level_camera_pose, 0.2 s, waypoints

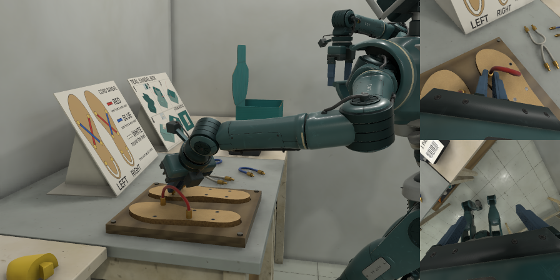R 449 115 1467, 0 100 0, 68 0 74, 110. L -84 320 948, -37 70 60, 85 0 53, 11. Base. Camera 375, 0 21 98, 100 0 0
R612529617500600500568500574110 L479580487463570560585500553011 B500500500

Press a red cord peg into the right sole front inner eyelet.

L479583487463572559585500552000
